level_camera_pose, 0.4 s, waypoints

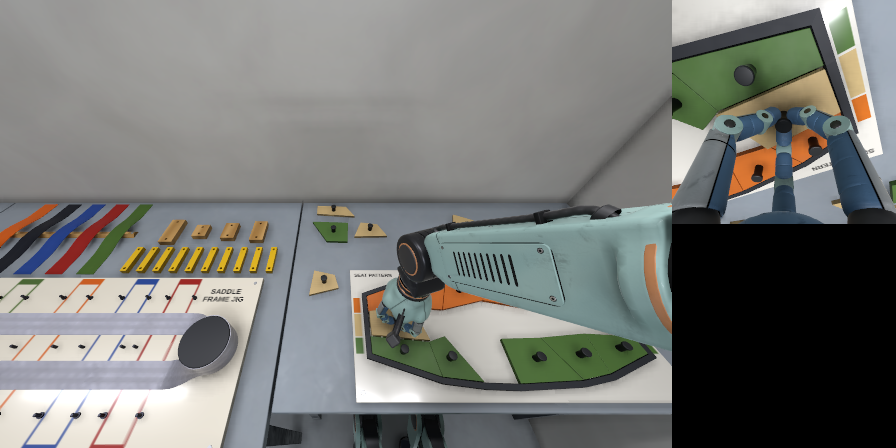R 140 524 200, 0 100 -1, -51 1 86, 9, tips 0 -12 147, 10 6 146, -11 6 147. Base. Head 0 46. Camera 562, 0 72 70, 100 0 0
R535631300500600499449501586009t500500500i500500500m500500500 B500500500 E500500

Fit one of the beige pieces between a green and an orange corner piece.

R534633300500600499449501586000m501500499
